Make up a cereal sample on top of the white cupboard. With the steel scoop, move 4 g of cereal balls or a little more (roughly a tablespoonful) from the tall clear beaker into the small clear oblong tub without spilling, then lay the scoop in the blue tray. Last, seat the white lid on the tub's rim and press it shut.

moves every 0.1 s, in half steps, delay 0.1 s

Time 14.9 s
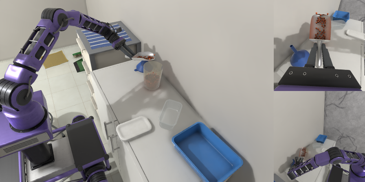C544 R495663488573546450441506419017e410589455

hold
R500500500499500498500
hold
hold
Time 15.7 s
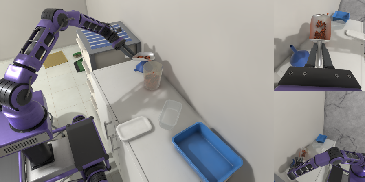C544 R495663488574545450441506419017e410590455

hold
hold
hold
hold
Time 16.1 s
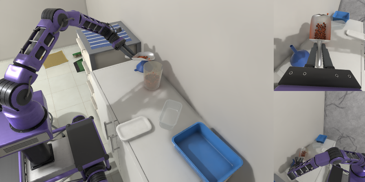C544 R495663488574545450441506419017e410590455

hold
hold
hold
hold
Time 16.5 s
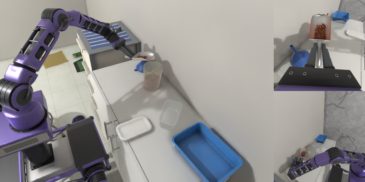C544 R495663488574545450441506419017e410590455

hold
hold
hold
hold
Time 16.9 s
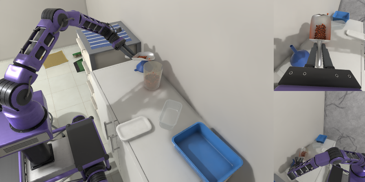C544 R495663488574545450441506419017e410590455

hold
hold
hold
hold
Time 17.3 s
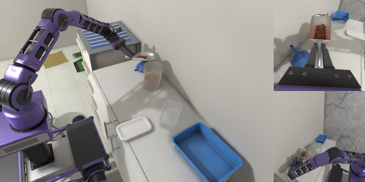C544 R495663488574545450441506419017e410590455

hold
hold
hold
hold
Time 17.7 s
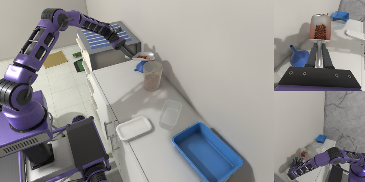C544 R495663488574545450441506419017e410590455

hold
hold
hold
hold
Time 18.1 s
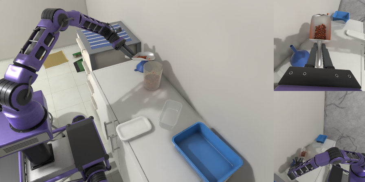C544 R495663488574545450441506419016e410590455

hold
hold
hold
hold
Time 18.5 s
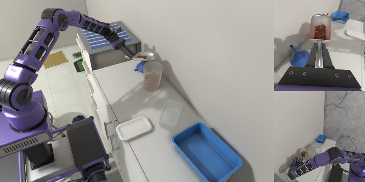C544 R495663488574545450441506419016e410590455

hold
R500484483501500504500
R500472460501500509500
R504470430503500510500
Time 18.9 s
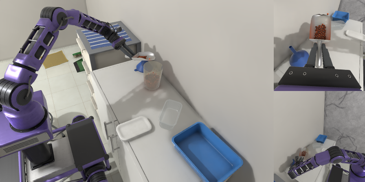C544 R495660484572548450441505419016e410584452

R509478407501502509500
R515486392500502507500e495436449
R520496391499500506500
R527506391501500504500
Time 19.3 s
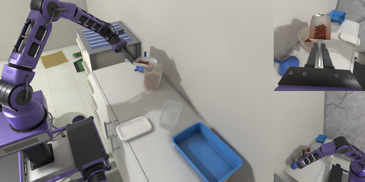C544 R498657463569553451441502419016e409570441

R532514395501502504500
R537522398500502507500
R541530403500500507500
R545542413502500506500
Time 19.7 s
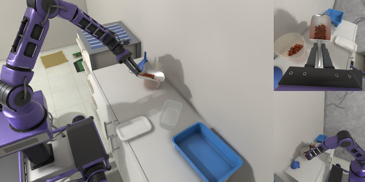C544 R506662441566556451441500420016e414565433

R546550427502500506500
R538548450500500507500
R526540471500500507500
R512522489
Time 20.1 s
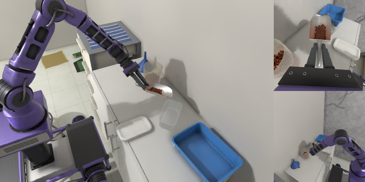C544 R514672429563560451440497420016e421569432

hold
R498498501
R500500500
hold
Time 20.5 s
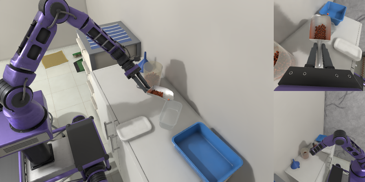C544 R515673429563561451441497420016e422569432

hold
hold
hold
R500500500501500502500
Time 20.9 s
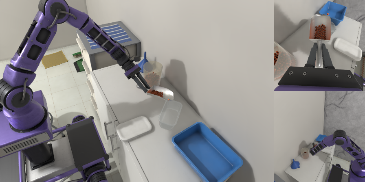C544 R515673429563561451440497420016e422569432

R500502500508500507500
R500504500517500513500
R500502503523500518500
R500496503527500520500
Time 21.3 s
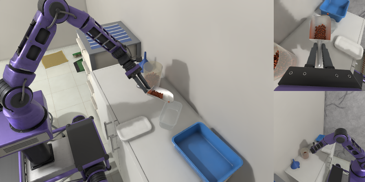C544 R514674429557571458440501420016e424566425

R501482502530502520500
R503470498530502520500
R504466495530500520500
R505466494531500519500
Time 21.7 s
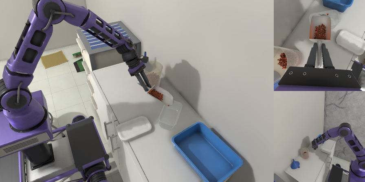C544 R515669429544586476439509421016e426559410

R507468492533502518500
R507474490533502515500
R507476485534502512500
R508478484535502511500
